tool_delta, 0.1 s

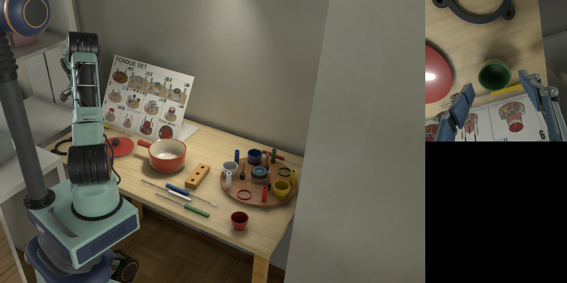R -490 927 1542, 11 98 18, -83 -1 56, 77. Base. Camera 997, 1 56 83, 100 -1 0

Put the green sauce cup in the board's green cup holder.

R504500517500500499500 B500500500
